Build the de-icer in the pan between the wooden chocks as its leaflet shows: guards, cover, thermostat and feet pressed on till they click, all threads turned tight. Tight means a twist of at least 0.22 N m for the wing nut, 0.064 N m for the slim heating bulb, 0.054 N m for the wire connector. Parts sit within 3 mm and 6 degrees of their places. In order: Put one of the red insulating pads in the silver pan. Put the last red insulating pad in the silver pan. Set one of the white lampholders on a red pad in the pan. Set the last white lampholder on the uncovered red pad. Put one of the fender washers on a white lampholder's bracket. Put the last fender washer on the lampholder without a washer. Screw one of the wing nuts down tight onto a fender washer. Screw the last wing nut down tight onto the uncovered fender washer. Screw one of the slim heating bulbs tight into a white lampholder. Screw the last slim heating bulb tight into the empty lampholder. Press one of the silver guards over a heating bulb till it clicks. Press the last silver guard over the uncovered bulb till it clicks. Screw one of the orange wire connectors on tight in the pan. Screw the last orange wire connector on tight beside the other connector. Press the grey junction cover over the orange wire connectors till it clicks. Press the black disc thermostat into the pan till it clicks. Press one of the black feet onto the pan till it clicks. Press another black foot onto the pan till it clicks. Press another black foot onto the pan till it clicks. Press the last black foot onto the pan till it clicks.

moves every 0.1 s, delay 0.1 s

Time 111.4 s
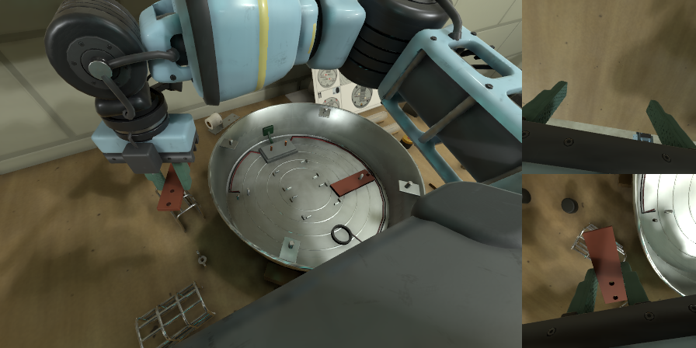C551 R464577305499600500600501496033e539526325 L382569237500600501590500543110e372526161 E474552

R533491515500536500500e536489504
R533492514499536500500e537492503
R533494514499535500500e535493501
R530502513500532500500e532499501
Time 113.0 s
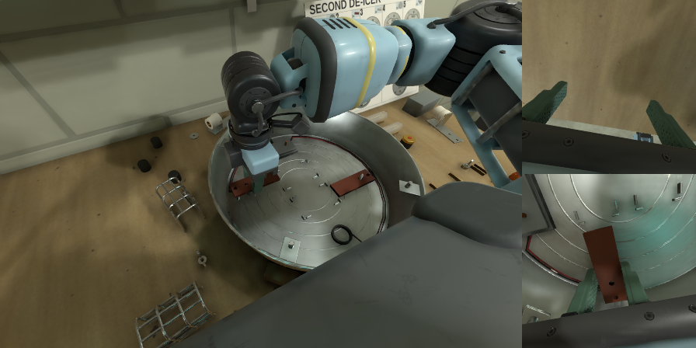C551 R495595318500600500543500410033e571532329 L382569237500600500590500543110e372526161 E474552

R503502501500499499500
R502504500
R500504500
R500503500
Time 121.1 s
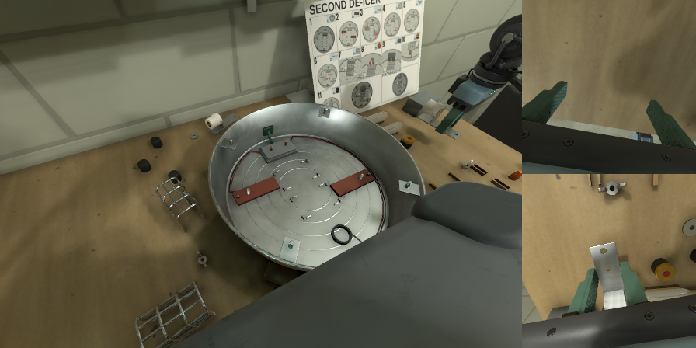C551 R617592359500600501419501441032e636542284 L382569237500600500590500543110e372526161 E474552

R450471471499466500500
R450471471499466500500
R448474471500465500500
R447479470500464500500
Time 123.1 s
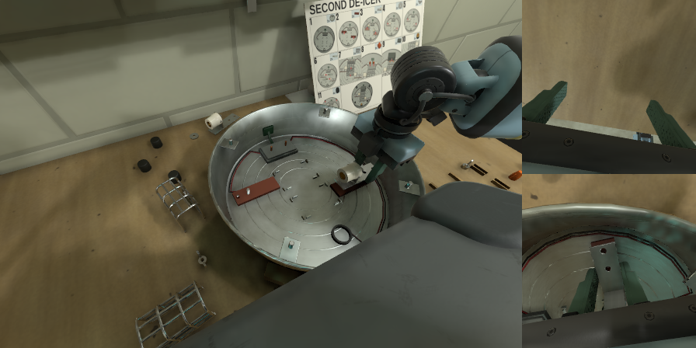C551 R556597325500600499545500411032e628542297 L382569237500600500590500543110e372525161 E474552

R500503500
R500503500
R500503500
R500502500
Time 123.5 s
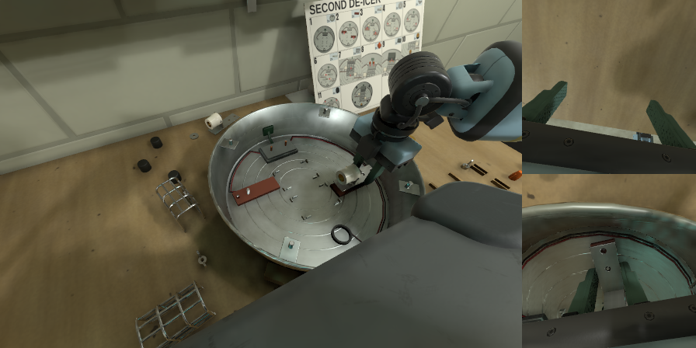C551 R556598325500600499545500411032e628542297 L382569237500600500590500543110e372525161 E474552

hold
hold
R500502500
R500505500
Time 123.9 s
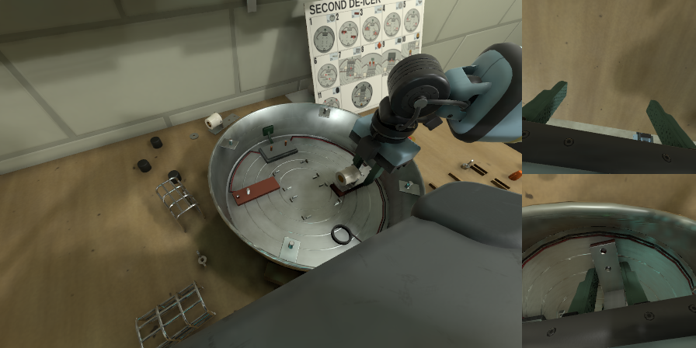C551 R556599325500600499545500411032e628542297 L382569237500600500590500543110e372525161 E474552

R500506500
R500505500
R500503500
R500501500
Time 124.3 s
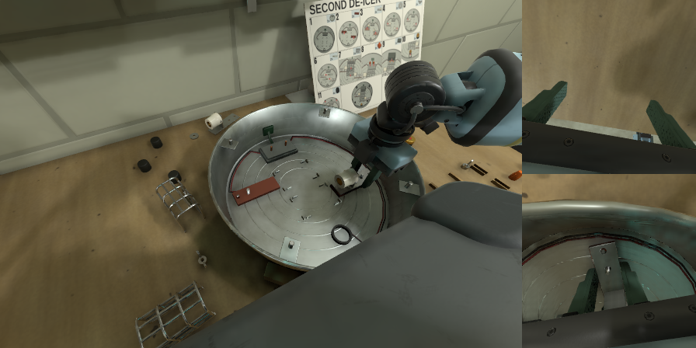C551 R556601325500600499545500411032e628543297 L382569237500600500590500543110e372525161 E474552

hold
R500500500
hold
hold
R500500500500500500510
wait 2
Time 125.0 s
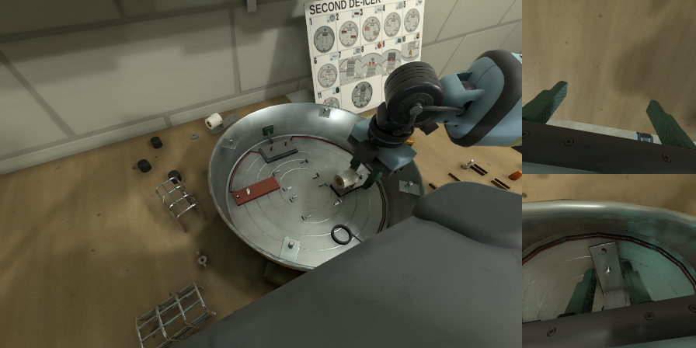C551 R556602325500600499545500411042e628543297 L382569237500600500590500543110e372525161 E474552

hold
R499491500
R497475501500502501500
R492465504499506501500
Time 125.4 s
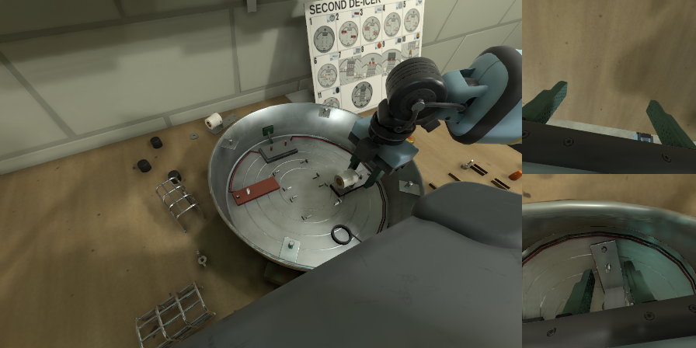C551 R555596325499600499544500410042e628542297 L382569237500600500590500543110e372525161 E474552

R486464508499512502500
R478474512499519503500e485491518
R471488516499526504500e482491521
R467502519499530505500e479497521
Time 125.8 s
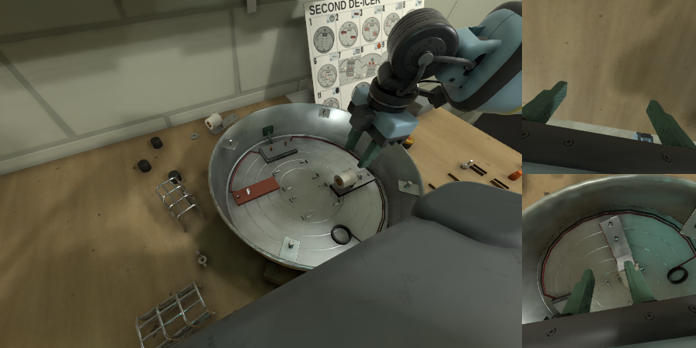C551 R548586330495600499522500403042e624540302 L382570237500600500590500543110e372525161 E474552

R467513519499531506500
R470520517500527505500
R477523514501520504500
R485519509501513503500
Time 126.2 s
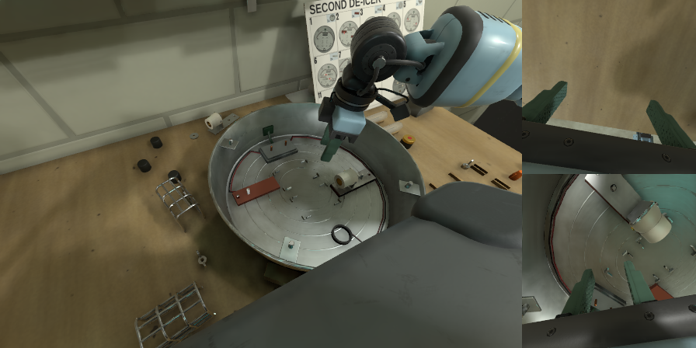C551 R534592337489599501480499402042e615539311 L382569237500600500590500543110e372525161 E474552

R494509504
hold
hold
hold
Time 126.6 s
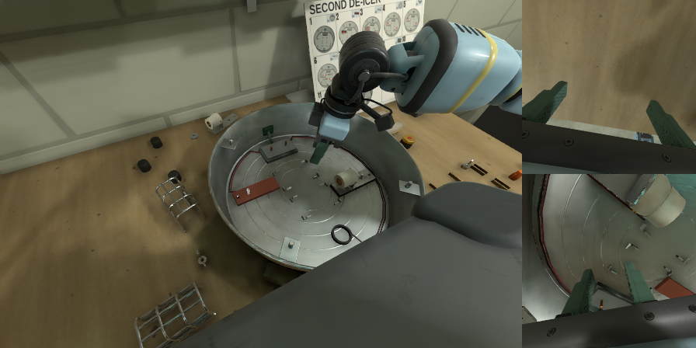C551 R532595339487599503472499404042e612541313 L382569237500600500590500543110e372525161 E474552

hold
B502502500
B506508502
B510515503
B511517503
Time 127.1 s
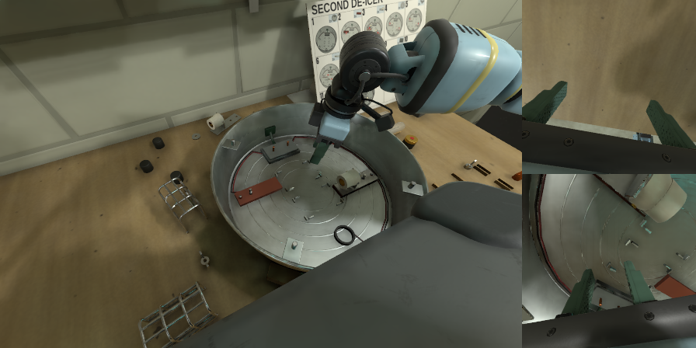C551 R532595339487599503472499404042e612541313 L382569237500600501590500543110e371525161 E474552

B507512502
hold
hold
hold
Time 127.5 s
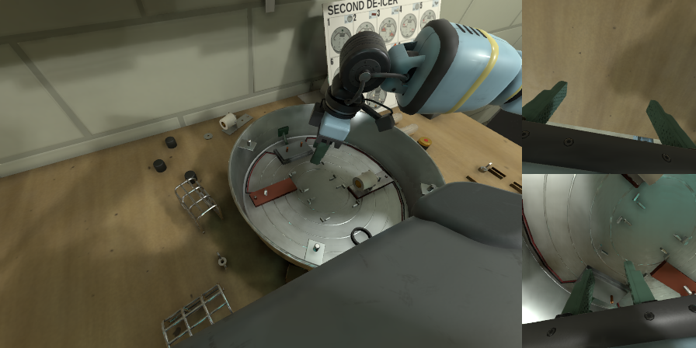C551 R532595339487599503472499404042e612541313 L382569237500600500590500543110e372525161 E474552

hold
hold
hold
hold
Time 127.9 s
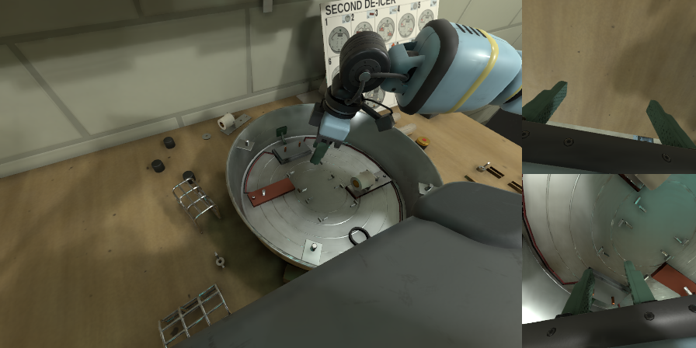C551 R532595339487599503472499404042e613541313 L382569237500600500590500543110e372525161 E474552

hold
hold
R491493505501512502506
R482485510502525504500
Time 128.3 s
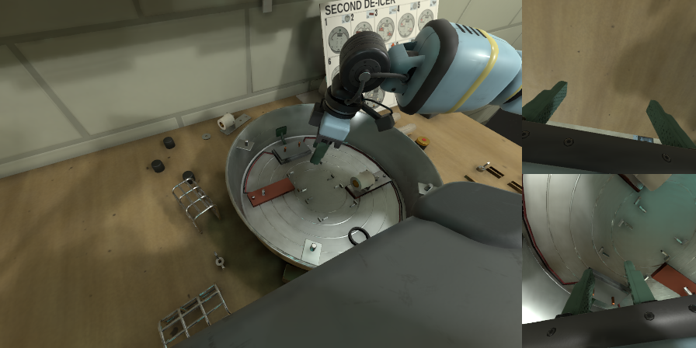C551 R532595339487599503470499405044e612541313 L382569237500600500590500543110e372525161 E474552

R476480513502533505500
R473479514503537505500
R472478515505539505500e474489515
R473477515505539504500e471486515
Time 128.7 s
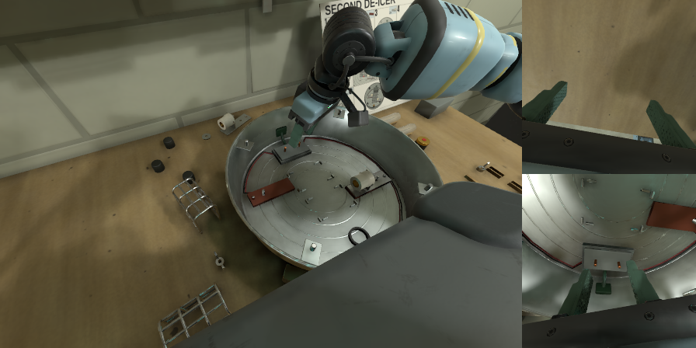C551 R521586345485598516426500432048e605539318 L382569237500600500590500543110e372525161 E474552

R474478515505539504500e467488515
R475480515506539503500e464486514
R476486514506539501500
R476492514506539500500
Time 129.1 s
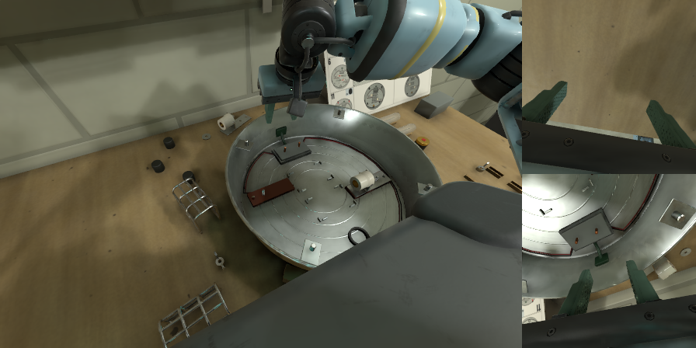C551 R508577353498595532400500493048e585532326 L382570237500600500590500543110e372525161 E474552

R476498514506539500500
R475498514507538499500
R470500515506536498500e441490503
R464503517504532497500e434481496 Le500502500
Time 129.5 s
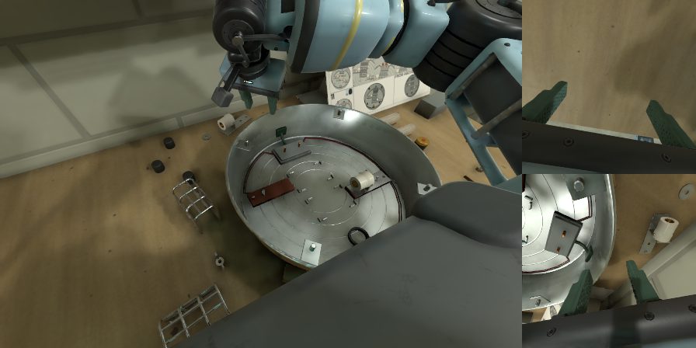C551 R498576359517592536410500543048e568531329 L382570237500600500590500543110e372525161 E474552

R456511520503520498500e435490491
R452521522e439505490
R459528519
R470526515
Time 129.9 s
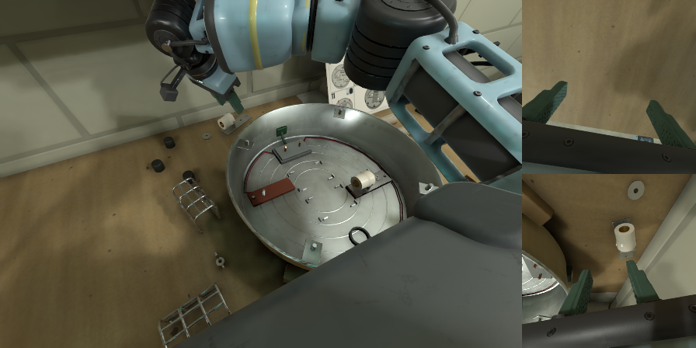C551 R479582367529590533423501564048e540527326 L382569237500600500590500543110e372525161 E474552

R484517508500499501500
hold
R500501501
hold
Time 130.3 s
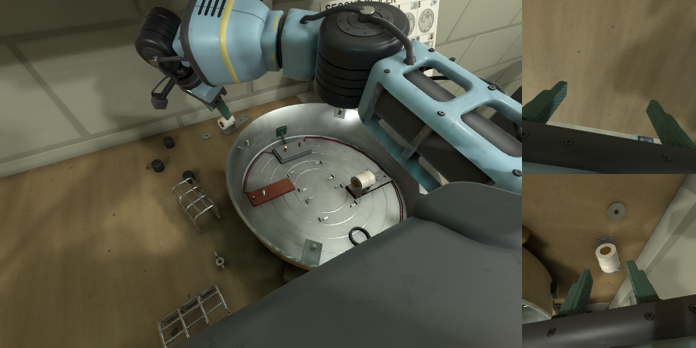C551 R473587370528590534423500564048e529532323 L382569237500600500590500543110e372525161 E474552

R500502500
R500512501
R501521501
R501523501
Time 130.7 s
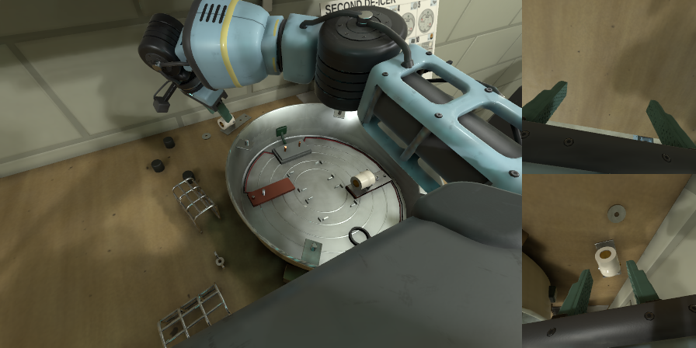C551 R473591371528590534423500564048e530533323 L382569237500600501590500543110e372525161 E474552

R501519501
R500514500
R500509500
R500504500
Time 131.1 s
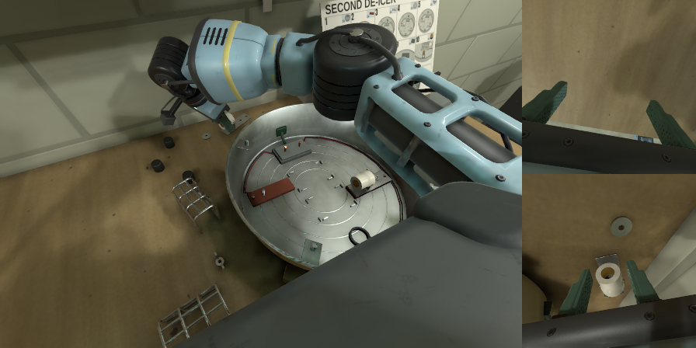C551 R474599371528590534423500564048e529538323 L382569237500600501590500543110e372525161 E474552

R500502500
hold
R500500500500500500460
R500500500500500500460
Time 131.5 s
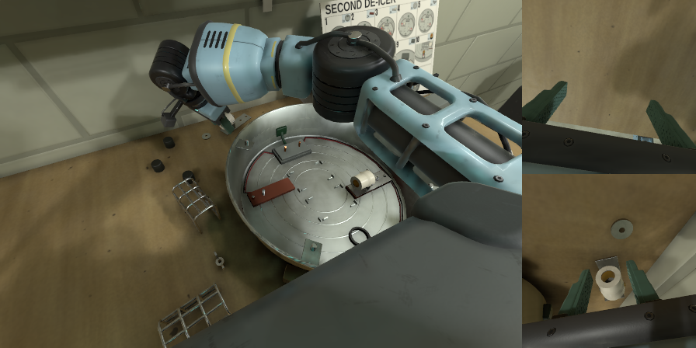C551 R474599371528590534423500564048e529538323 L382569237500600500590500543110e372525161 E474552

R500500500500500500460
R500500500500500500469
hold
hold
R507483493500491500500
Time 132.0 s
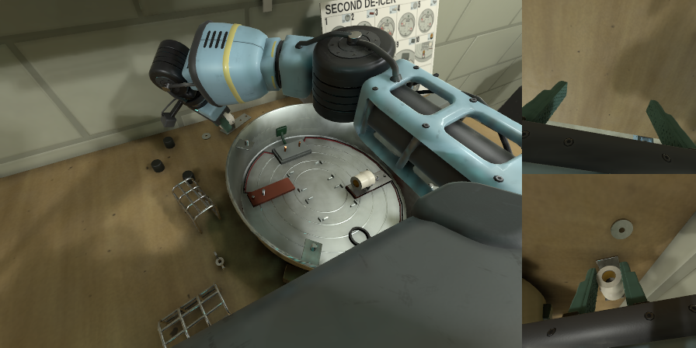C551 R474599371528590534423500564031e529538323 L382569237500600500590500543110e372525161 E474552

R514467486500481500500
R518461483500472500500
R519466481500465500500
R518467480500462500500
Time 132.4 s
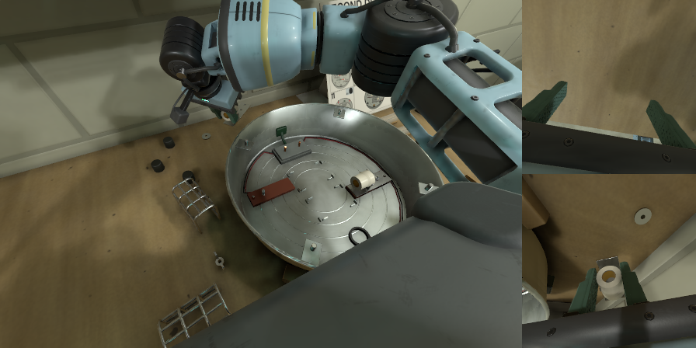C551 R479587365515590541406500535031e544530327 L382569237500600501590500543110e372525161 E474552

R518468480500461499500
R517471479500461499500e551487497
R517476478500461500500e550490494
R518484478500461500500
